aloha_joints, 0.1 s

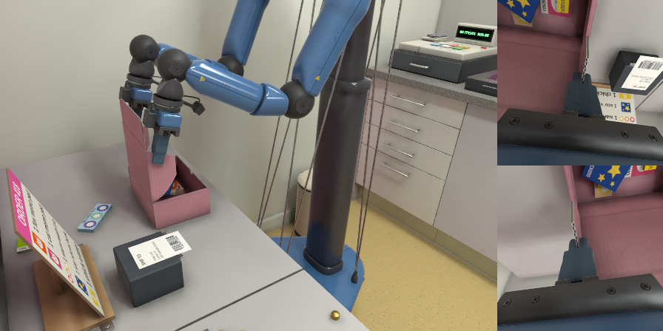R joints -14 19 97 -3 -100 10, 584 -106 201, 28 1 -96, -5 100 0, 2. L joints -13 19 97 -3 -100 10, 584 110 200, 28 -1 -96, 4 100 0, 2. Torso joints 775. Base. Camera 814 923 608, -46 -76 -46, -86 51 0
[-0.231, 0.330, 1.698, -0.058, -1.751, 0.173, 0.02, -0.238, 0.333, 1.695, -0.056, -1.753, 0.174, 0.02, 0.775, 0.000, 0.000, 0.000]

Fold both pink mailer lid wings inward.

[-0.283, 0.212, 1.818, -0.142, -1.638, 0.366, 0.00, -0.292, 0.216, 1.812, -0.143, -1.640, 0.367, 0.00, 0.775, 0.000, 0.000, 0.000]
